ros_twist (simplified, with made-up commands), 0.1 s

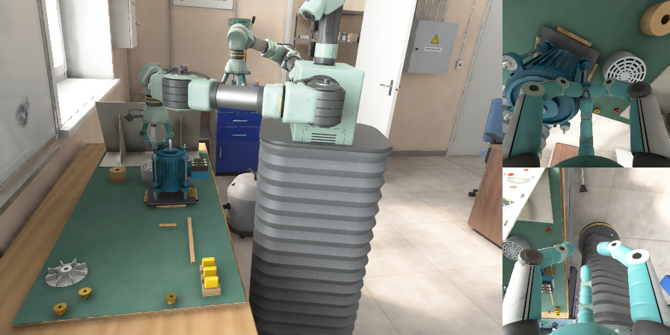R 330 -412 317, 0 0 -100, -99 16 0, 37, tips 0 -27 146, 23 13 147, -23 13 146. L 560 -47 179, 0 0 -100, 94 -34 0, 11, tips 0 14 133, 12 -7 133, -12 -7 133. Base. Camera 176 1104 576, 4 -93 -36, -100 -7 6

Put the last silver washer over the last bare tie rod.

right_twist: {linear: {x: 0.000, y: 0.000, z: 0.000}, angular: {x: 0.00, y: 0.00, z: 0.00}}
right_gripper: {position: 0.037}
right_thumb: {thumb_x: 0.000, thumb_y: 0.000, thumb_z: 0.000}
right_index: {index_x: 0.000, index_y: 0.000, index_z: 0.000}
right_middle: {middle_x: 0.000, middle_y: 0.000, middle_z: 0.000}
left_twist: {linear: {x: 0.000, y: 0.000, z: 0.000}, angular: {x: 0.00, y: 0.00, z: 0.00}}
left_gripper: {position: 0.000}
left_thumb: {thumb_x: 0.000, thumb_y: 0.000, thumb_z: 0.000}
left_index: {index_x: 0.000, index_y: 0.000, index_z: 0.000}
left_middle: {middle_x: 0.000, middle_y: 0.000, middle_z: 0.000}
cmd_vel: {linear: {x: 0.000, y: 0.000}, angular: {z: 0.00}}
